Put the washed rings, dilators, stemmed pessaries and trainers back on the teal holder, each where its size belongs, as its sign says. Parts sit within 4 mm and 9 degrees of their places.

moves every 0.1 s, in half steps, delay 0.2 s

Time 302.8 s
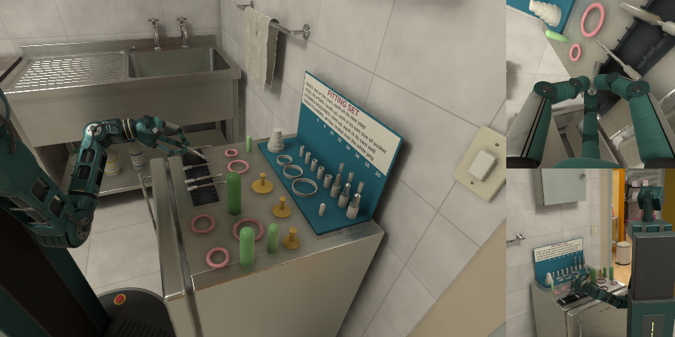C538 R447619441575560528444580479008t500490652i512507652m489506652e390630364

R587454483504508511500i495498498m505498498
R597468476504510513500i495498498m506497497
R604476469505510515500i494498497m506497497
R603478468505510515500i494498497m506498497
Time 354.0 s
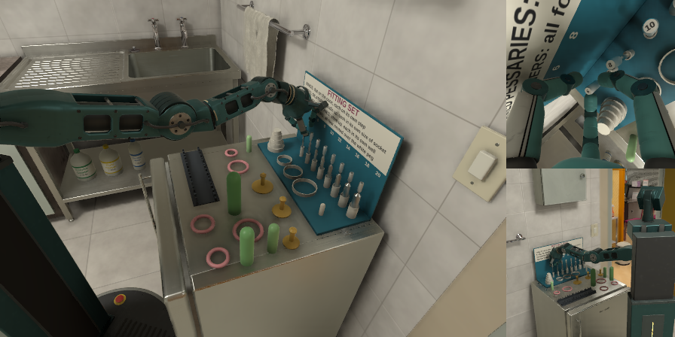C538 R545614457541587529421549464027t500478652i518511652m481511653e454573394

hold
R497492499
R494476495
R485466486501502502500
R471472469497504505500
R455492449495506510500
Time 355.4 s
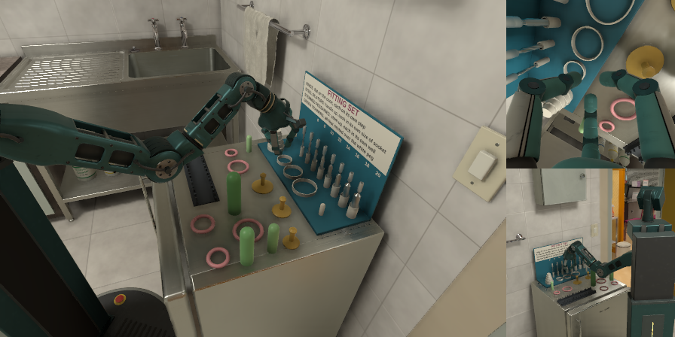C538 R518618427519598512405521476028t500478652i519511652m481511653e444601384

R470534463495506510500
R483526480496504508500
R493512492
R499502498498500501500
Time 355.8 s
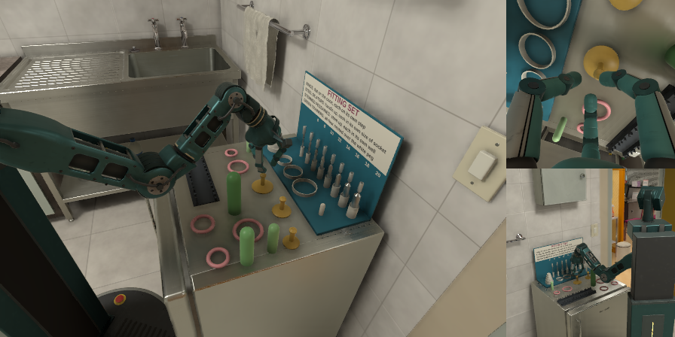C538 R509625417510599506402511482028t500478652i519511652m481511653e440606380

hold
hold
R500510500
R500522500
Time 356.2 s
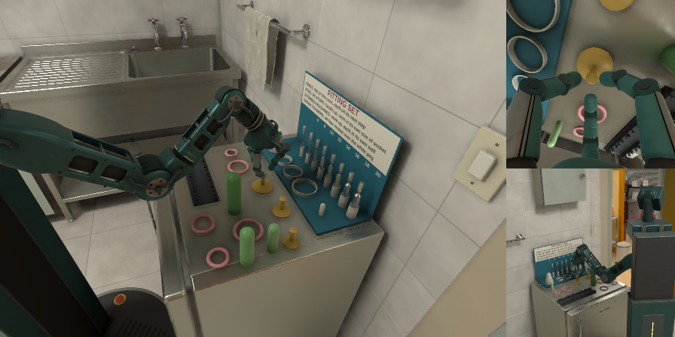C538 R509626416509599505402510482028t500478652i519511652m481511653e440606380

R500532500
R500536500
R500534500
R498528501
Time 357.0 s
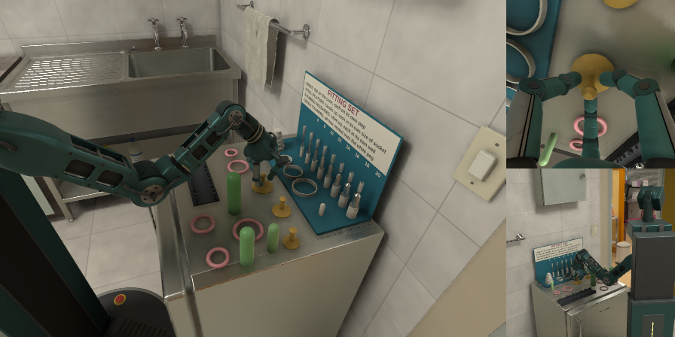C538 R509636417509599505402510482028t500478652i519511652m481511653e437610378

Rt500502500i498499500m503498500
Rt500505500i496498500m505497500
hold
Rt500505500i496497500m505497499
Rt500505500i496497500m505497499
Ri496497500m505497500
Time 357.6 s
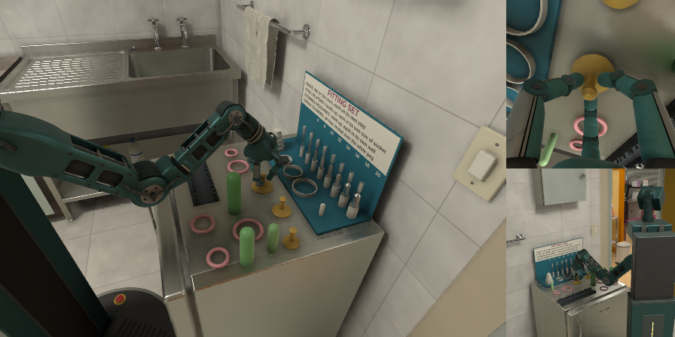C538 R509636417509599505402510482018t500483652i515509653m485508653e437610378

Rt500505500i495497500m504498500
Rt500505500i495497500m504498500
Rt500502499i497498498m503498498
Rt500504497i493496495m507496495
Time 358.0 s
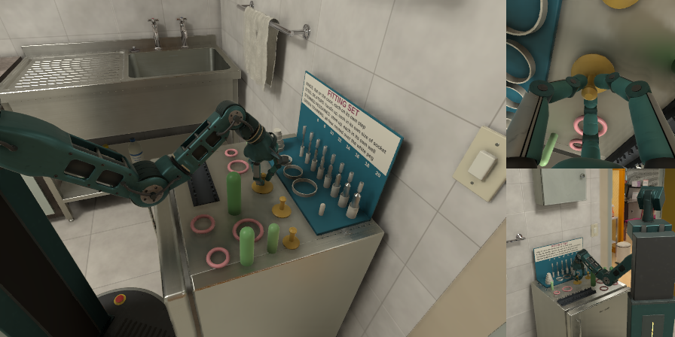C538 R509636417509599505402510482010t500487653i512507653m489507653e437610378

R500500500t500506496i492495494m509495494
R502486499m508495496
R506472498500502500500i493496496m507496496
R524462497500506500500
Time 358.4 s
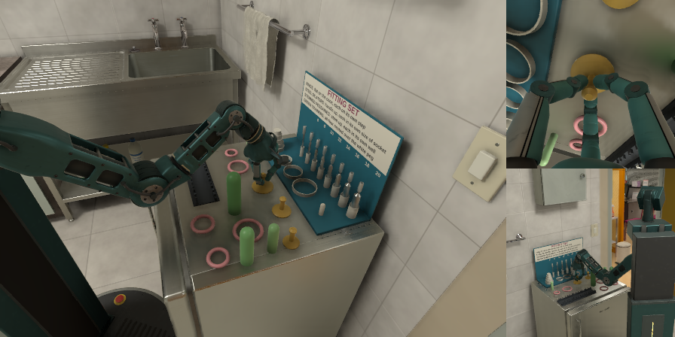C538 R509635417509599505402510482009t500487652i511506652m490506652e438609378

R544460494501508502500
R568462491501512502500
R582468489500514500500
R589476489498516501500
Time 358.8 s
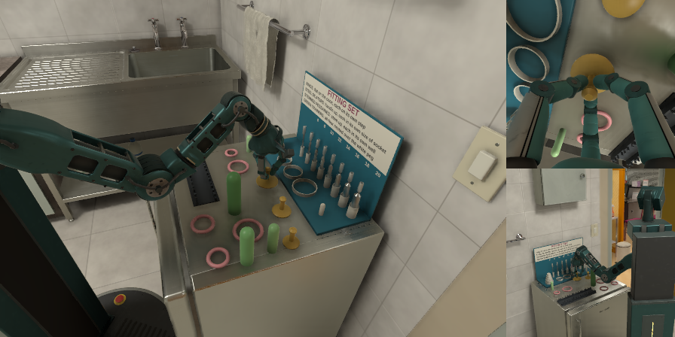C538 R515628416508600505401509486009t500487652i511506652m490506652e445601380

R588486487498516501500t500506497i491495495m509495495
R574498489500514500500t500507497i490494495m510494495
R558508492500512500500t500508496i490494494m510494494
R539516496
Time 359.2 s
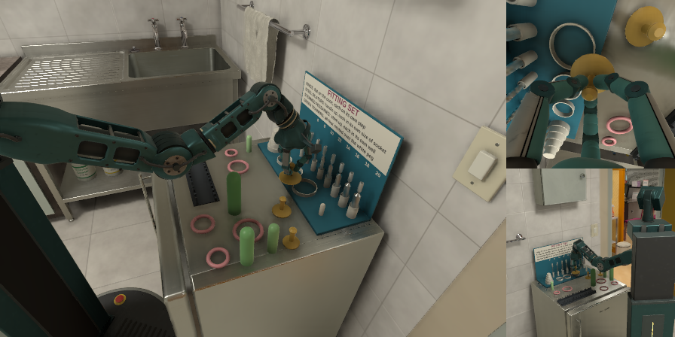C538 R534624413508600503400508497008t500487652i511506652m490506652e457585381

R522518497501504497500
R508514500
hold
R500500500
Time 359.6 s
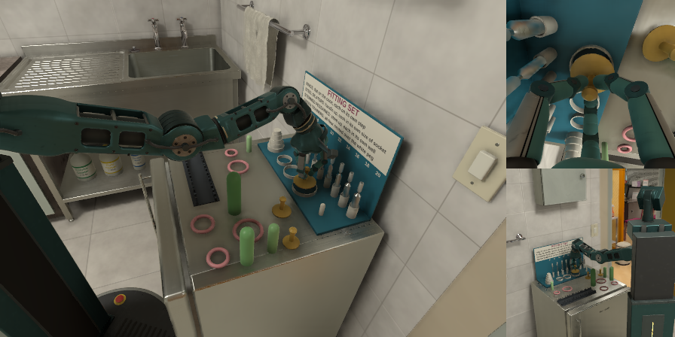C538 R541627412508600503400508502008t500488652i511506652m490506652e460578381

hold
R500502500
R498512501
R499524503
R499528503
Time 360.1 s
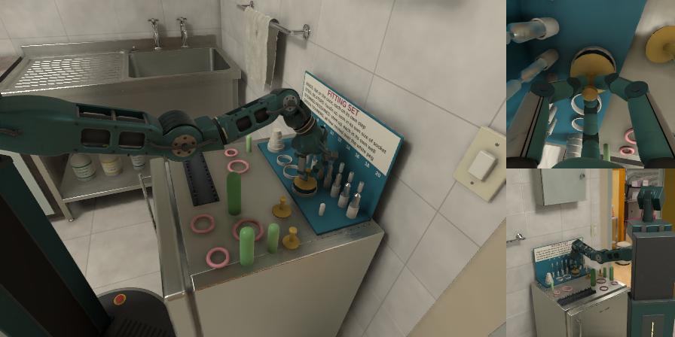C538 R541627412508600503400508502008t500488652i511506652m490506652e460579381

R500526500
R500516500
hold
hold
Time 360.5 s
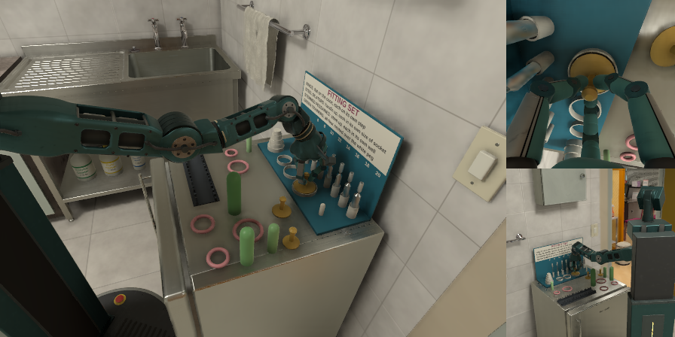C538 R541633413508600503400508502008t500488652i511506652m490506652e460579381

R500502500t500506497i492496496m507495496
Rt500502499i497499499m503498499
Rt500499500i501500500m499500500
Rt500499500i501501500m499501500
Rt500498500i502501500m498501500
Rt500498500i502501500m498501500
Rt500494500i505503500m494503500
Rt500493500i506503500m494504500
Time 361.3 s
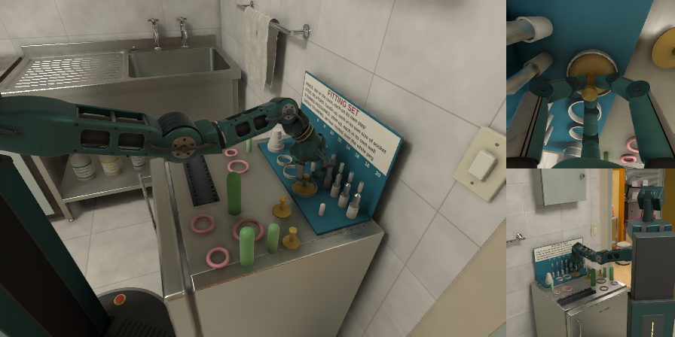C538 R541633413508600503400508502012t500485652i513507652m488507652e460579381

hold
hold
R500496500m498501500
R500484500
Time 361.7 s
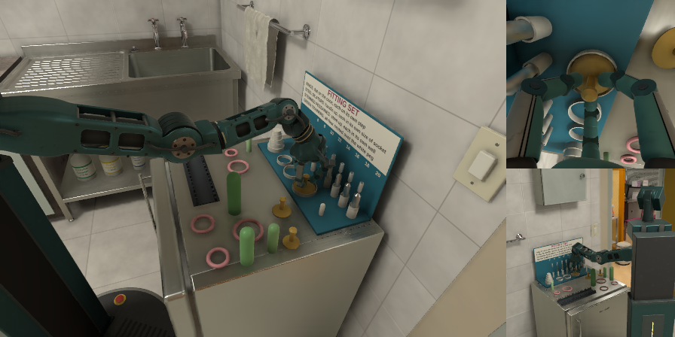C538 R541633413508600503400508502026t500479652i518510652m482510652e460579381

R500470500
R496458495
R489454487502500499500
R474466470501500497500
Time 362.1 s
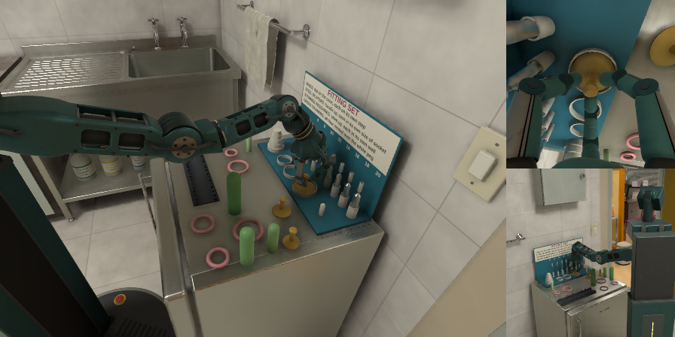C538 R541628412508600503400508502027t500478652i519511652m481511652e460579381

R458482454501500496500
R445494440501500496500
R441500433501500496500
R444506434501500496500
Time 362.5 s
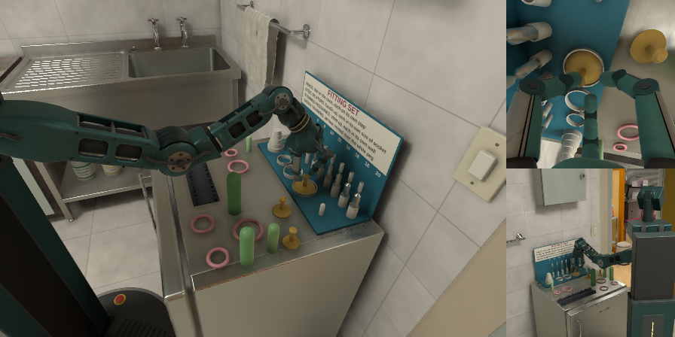C538 R535623406511599504401511502027t500478652i519511652m481511652e454594376

R452510446
R465514461500500500500
R478518476500500500500
R489512487
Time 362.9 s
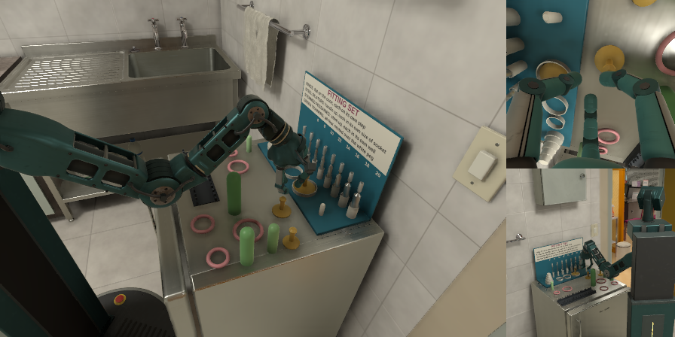C538 R524624393515599505401514502027t500478652i519511652m481511652e446606369

hold
R502500499
hold
R500502500
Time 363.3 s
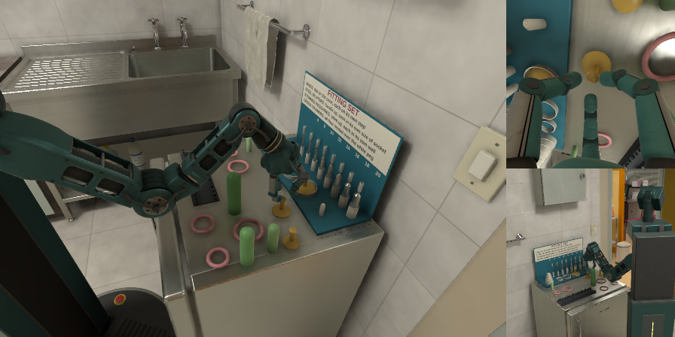C538 R522626391515599505401514502027t500478652i519511652m481511652e445608368

R500510500
R500520500
R500532500
R500538500
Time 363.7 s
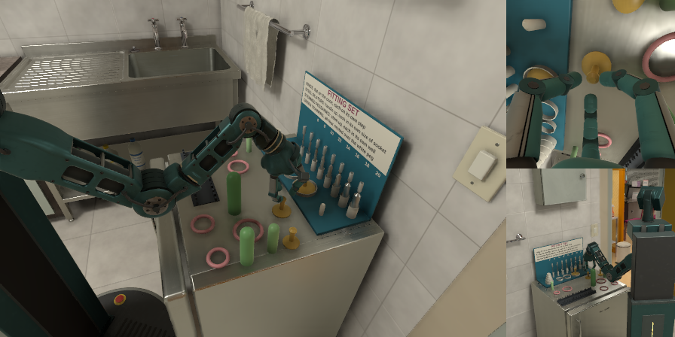C538 R522627391514599505401514502027t500478652i519511652m481511652e444608368

R500536500
R500526500
R499516498
hold
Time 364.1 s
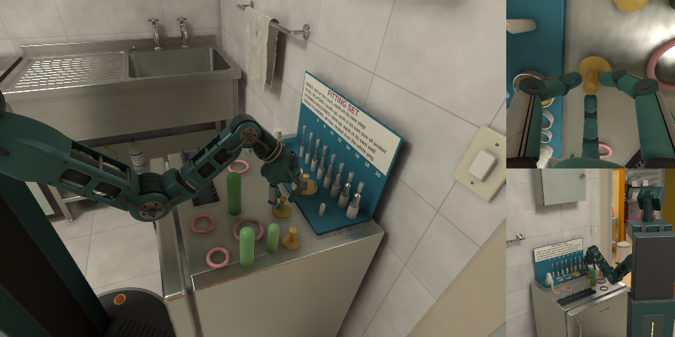C538 R522634391514599505401514502027t500478652i519511652m481511652e442611367

R500500500
hold
Rt500502500i498499500m502499500
Rt500504500i496498500m504498500
hold
Rt500504500i496498500m504498500
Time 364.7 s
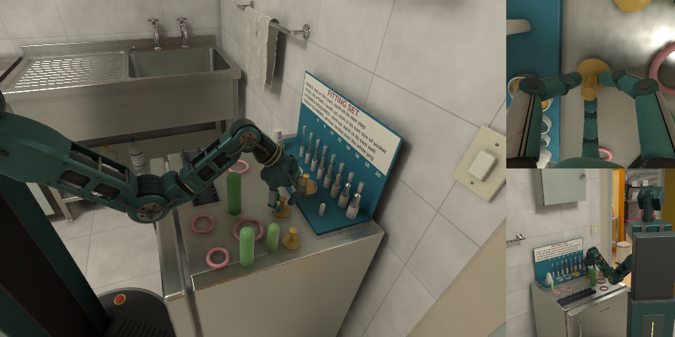C538 R522636391514599505401514502026t500479652i518510652m481511652e441611366

Rt500504500i496498500m504498500
Rt500504500i496498500m504498500
Rt500504500i496498500m504498500
Rt500504500i496497500m504498500
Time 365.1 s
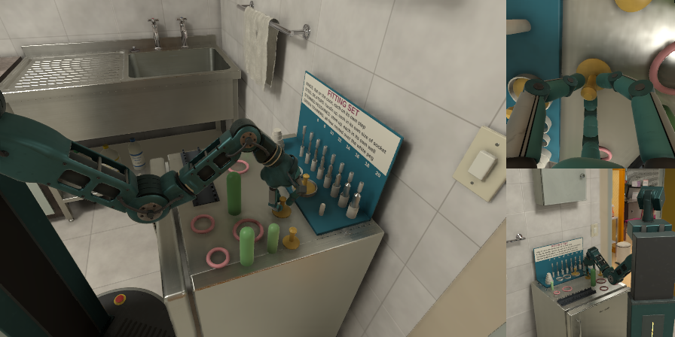C538 R522636391514599505401514502016t500484652i514508652m486508652e441611366

Rt500504500i495497500m504498500
Rt500501499i497498498m502499498
Rt500504497i493496495m506496496
Rt500508496i489494493m510494494
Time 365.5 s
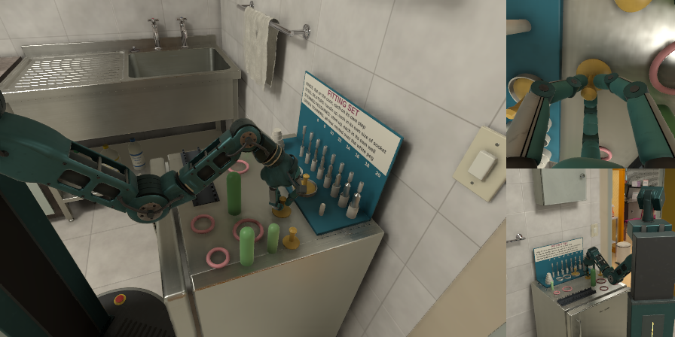C538 R522635391514599505401514502010t500487653i511506654m488507653e441611366

R500498500t500508496m511494494
R501486502
R500470508
R502458527i490494494
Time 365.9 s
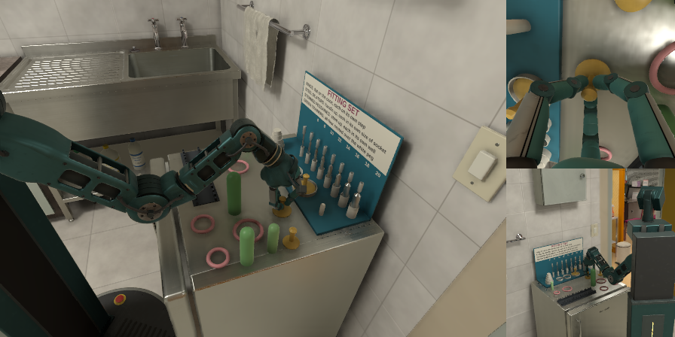C538 R522635391514599505401514502008t500488652i510506652m489506652e442611367

R506452544
R510450566503498501500
R515452581503496503500
R520460590501494502500
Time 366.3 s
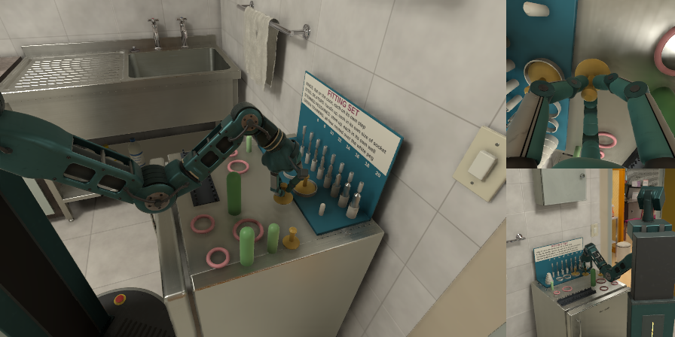C538 R523625399514599506401514502008t500488652i510506652m489506652e446605372

R523470593499494503500
R529486593499492503500
R534502588498490501500
R532522569500490500500
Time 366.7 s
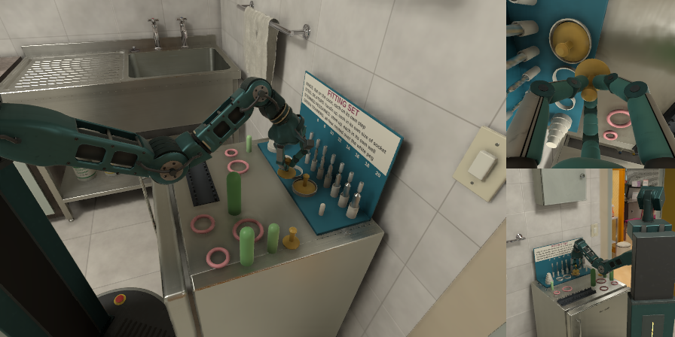C538 R528619419511599506401511497008t500488652i510506652m489506652e452590384

R529532552499492498500
R522534529
R513530515501498497500
R506520506
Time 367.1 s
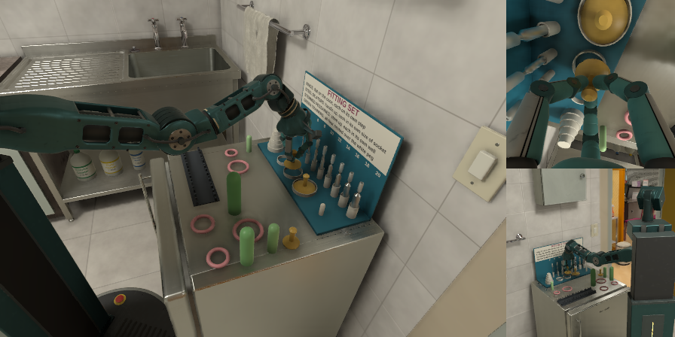C538 R534624431511599505401511491008t500488652i510506652m489506652e455578390

hold
hold
hold
hold
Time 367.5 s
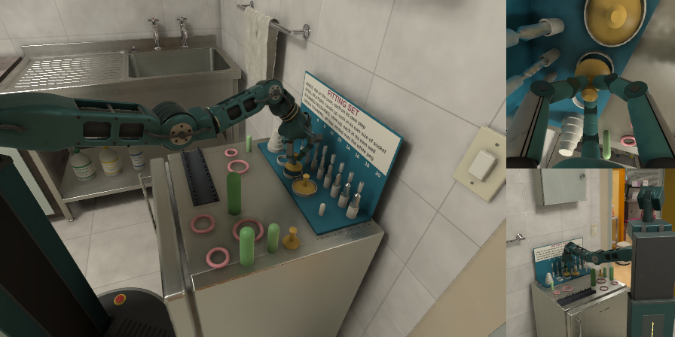C538 R534627432512599505401512491008t500488652i510506652m489506652e456577390

R499500498
hold
R501500497
hold
hold
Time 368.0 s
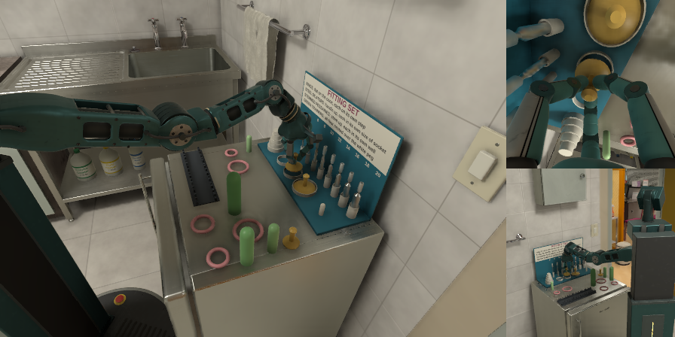C538 R534627431512599506401512491008t500488652i510506652m489506652e455577390

hold
R498512501499500503500
R498524501499500504500
R499530503
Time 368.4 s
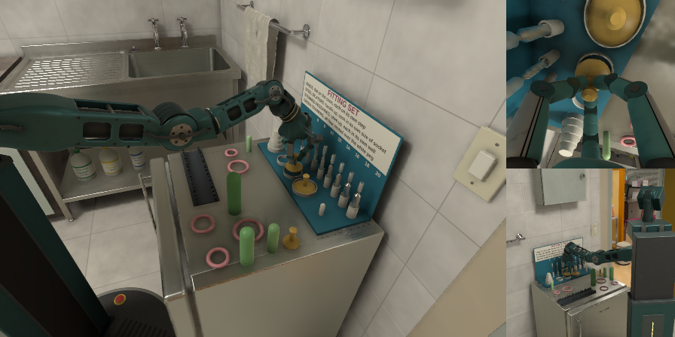C538 R534628431511599505401511491008t500488652i510506652m489506652e456577390

R500526500
R500518500
hold
hold
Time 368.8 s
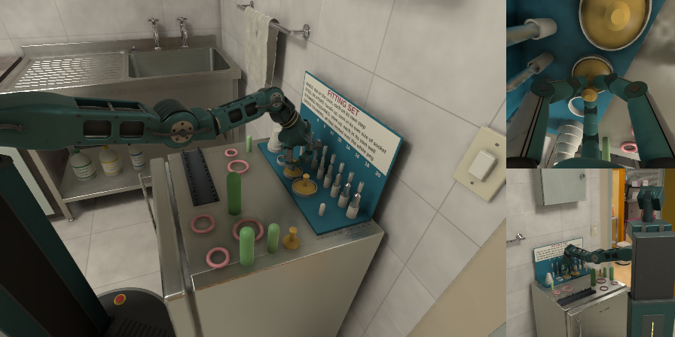C538 R534633431510599505401510491008t500488651i510506652m489506652e456575390

Rt500505498i492496496m508495496
Rt500502499i497499499m503498499
Rt500499500i501500500m499500500
Rt500499500i501501500m499501500
Rt500498500i502501500m498501500
Rt500498500i502501500m498501500
Rt500494500i506503500m495503500
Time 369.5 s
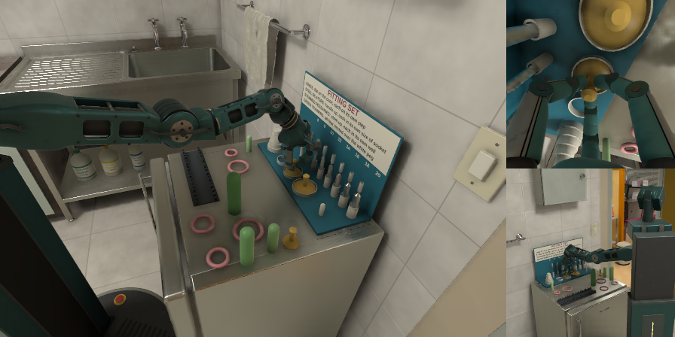C538 R534633431510599505401510491012t500486652i512507652m487507652e456575390

Rt500493500i506504500m494503500
hold
hold
R500496500
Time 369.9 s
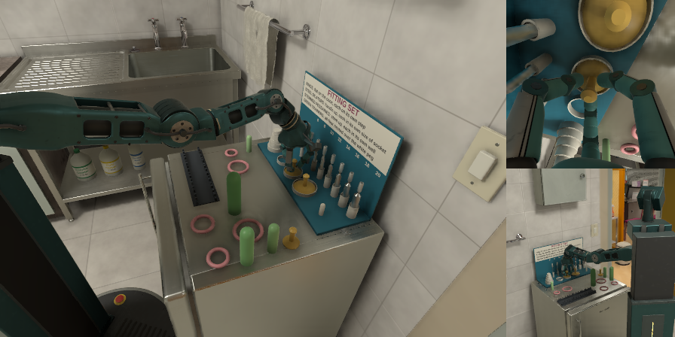C538 R534633431510599505401510491025t500479652i518510652m482510652e456575390

R500482500
R499468498
R499454490
R496448474500502500500
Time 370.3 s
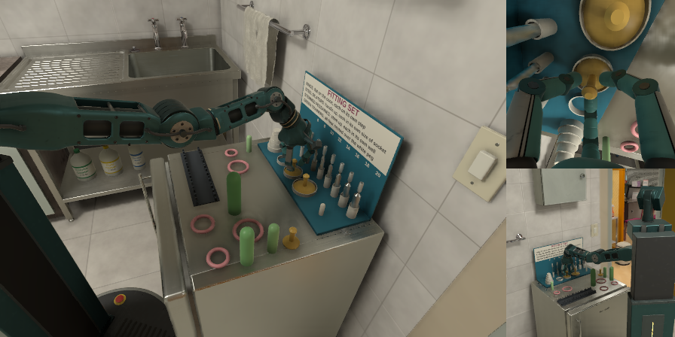C538 R534630431510599505401510491027t500478652i519511652m481511652e456576390

R492458442i501500500
R488476414498504501500
R487490397498506501500
R486494395498506501500
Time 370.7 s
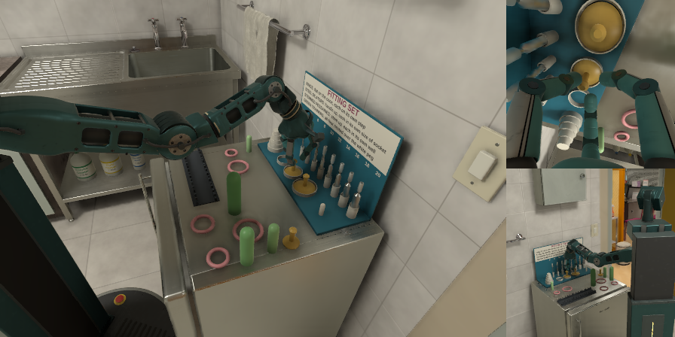C538 R533622420510599505401511493027t500478652i519511652m481511652e455585384

R485498393498506501500
R486500395498506501500
R488502395498508501500
R488502395498508501500
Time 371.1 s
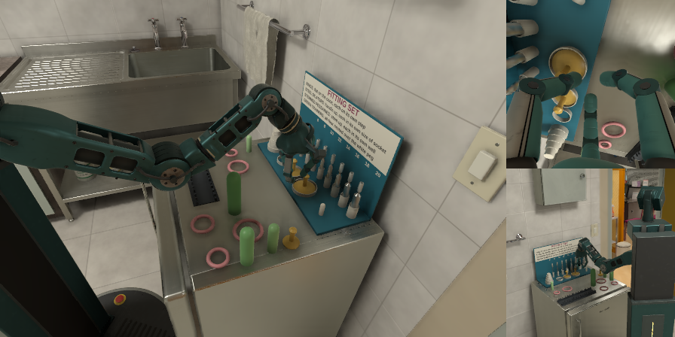C538 R529621396511599503401511498027t500478652i519511652m481511652e453597373

R488504397498506501500
R489506399499506503500
R490508409499506503500
R491512423498504501500
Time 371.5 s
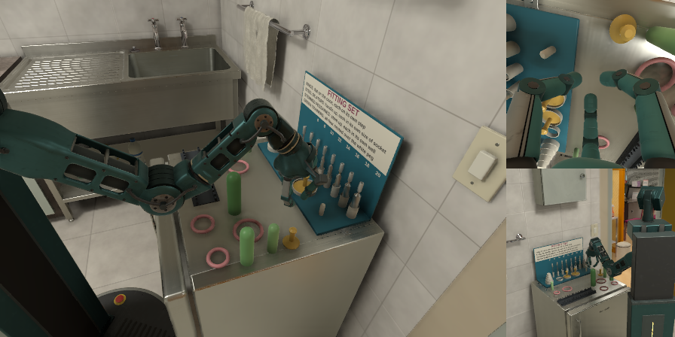C538 R527622376511599502401511502027t500478652i519511652m481511652e451604362

R493520444
R496522466498502501500
R498514486
R499506496
